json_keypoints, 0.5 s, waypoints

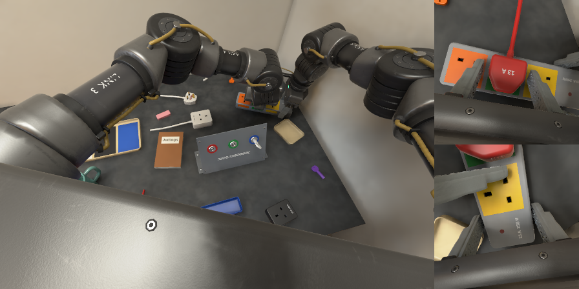R 656 -132 22, 0 14 -99, 100 -2 0, 70. L 658 -38 47, 61 -1 -80, -2 -100 0, 64. Base. Camera 114 14 628, 47 10 -88, 21 -98 0
{"right": {"points": [655.5, -148.7, 140.6, 610.6, -131.5, 21.8, 700.7, -133.1, 21.7]}, "left": {"points": [584.9, -36.1, 142.0, 656.8, -79.6, 46.5, 658.5, 4.3, 46.5]}, "base": [0.0, 0.0, 0.000]}

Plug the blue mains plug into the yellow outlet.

{"right": {"points": [655.0, -143.6, 160.0, 610.1, -126.4, 41.2, 700.2, -128.1, 41.1]}, "left": {"points": [584.0, -33.2, 163.4, 656.0, -76.8, 68.0, 657.8, 7.6, 68.1]}, "base": [0.1, 0.0, 0.000]}
